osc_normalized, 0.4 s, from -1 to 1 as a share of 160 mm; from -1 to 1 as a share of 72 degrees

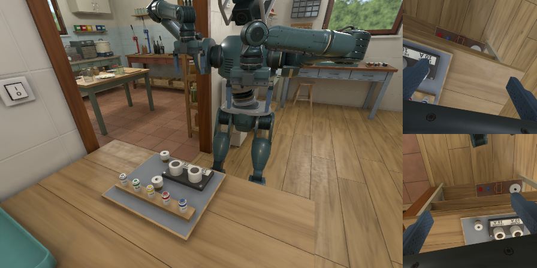R 288 -201 329, 0 0 -100, 0 100 0, 110. L 471 87 260, 0 0 -100, 0 100 0, 110. Base. Camera 1056 169 478, -81 -34 -48, -37 93 -4

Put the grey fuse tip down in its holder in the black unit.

[0.000, 0.000, 0.000, 0.000, 0.000, 0.000, -1.00, 0.000, 0.000, 0.000, 0.000, 0.000, 0.000, -1.00, 0.283, 0.148, 0.131]
